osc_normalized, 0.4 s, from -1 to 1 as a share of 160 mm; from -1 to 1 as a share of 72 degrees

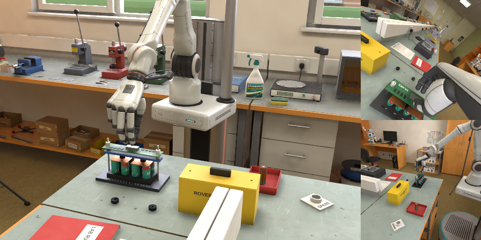R 624 124 165, 4 2 -100, 98 22 4, 25, tips 22 43 177, 34 89 178, 9 90 178, -14 57 92, -31 56 84. Base. Camera 1651 927 686, -81 -48 -33, -52 85 2

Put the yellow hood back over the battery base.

[0.001, 0.009, 0.027, 0.000, 0.000, 0.000, 0.63, 0.000, 0.000, 0.000, 0.000, 0.000, 0.000, 0.000, 0.000, 0.000, 0.000, 0.001, 0.006, 0.004, -0.007, 0.003, 0.000, 0.000, 0.000]
